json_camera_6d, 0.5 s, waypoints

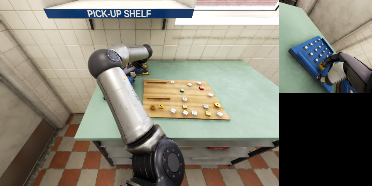R -61 -68 656, 3 71 71, -100 2 3, 29, tips 12 18 104, 20 60 105, 5 60 105, -8 34 55. Base. Head -67 45. Camera 464, 0 -71 -70
{"arm": {"position": [-0.061, -0.068, 0.656], "rotation": [-0.008, 0.706, -0.709, -0.999, 0.019, 0.030], "gripper": 0.029, "thumb": [0.012, 0.018, 0.104], "index": [0.020, 0.060, 0.105], "middle": [0.005, 0.060, 0.105], "ring": [-0.008, 0.034, 0.055]}, "base": [0.000, 0.000, 0.000], "head": [-1.168, 0.778]}

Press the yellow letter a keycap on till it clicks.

{"arm": {"position": [-0.059, -0.055, 0.669], "rotation": [-0.010, 0.702, -0.712, -0.999, 0.022, 0.036], "gripper": 0.032, "thumb": [0.012, 0.018, 0.104], "index": [0.020, 0.062, 0.106], "middle": [0.006, 0.063, 0.106], "ring": [-0.008, 0.034, 0.055]}, "base": [0.000, 0.000, 0.000], "head": [-1.168, 0.778]}
